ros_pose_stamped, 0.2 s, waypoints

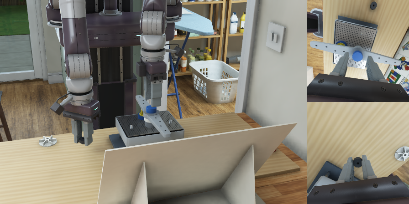R 496 -202 961, -1 0 -100, -65 -76 1, 25. L 493 7 1064, 1 1 -100, 100 4 1, 48. Base. Camera 1502 -314 1519, -87 28 -40, 30 95 2
right_pose: {position: {x: 0.4960, y: -0.2025, z: 0.9609}, orientation: {x: 0.937, y: -0.348, z: -0.007, w: 0.001}}
right_gripper: {position: 0.0245}
left_pose: {position: {x: 0.4933, y: 0.0072, z: 1.0639}, orientation: {x: -0.693, y: -0.721, z: -0.006, w: 0.001}}
left_gripper: {position: 0.0482}
base: {forward: 0.0000, left: 0.0000, turn_left: 0.000}

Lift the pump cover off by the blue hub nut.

right_pose: {position: {x: 0.4948, y: -0.2063, z: 0.9569}, orientation: {x: 0.933, y: -0.360, z: -0.004, w: -0.002}}
right_gripper: {position: 0.0000}
left_pose: {position: {x: 0.4940, y: 0.0028, z: 1.0639}, orientation: {x: -0.701, y: -0.713, z: -0.005, w: -0.001}}
base: {forward: -0.0003, left: 0.0001, turn_left: 0.000}
